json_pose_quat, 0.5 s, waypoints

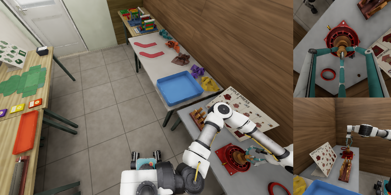R 117 -732 195, -1 -1 -100, 62 -78 0, 27, tips 0 -21 199, 17 10 199, -16 9 199. Base. Camera 116 -12 1047, 52 -1 -85, -3 -100 -1
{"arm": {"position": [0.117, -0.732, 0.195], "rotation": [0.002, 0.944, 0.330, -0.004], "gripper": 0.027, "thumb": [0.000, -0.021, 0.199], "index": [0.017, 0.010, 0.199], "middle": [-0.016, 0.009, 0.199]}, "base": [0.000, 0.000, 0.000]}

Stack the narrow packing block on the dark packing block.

{"arm": {"position": [0.116, -0.732, 0.198], "rotation": [0.001, 0.944, 0.330, -0.003], "gripper": 0.029, "thumb": [0.000, -0.023, 0.199], "index": [0.019, 0.010, 0.199], "middle": [-0.017, 0.009, 0.199]}}
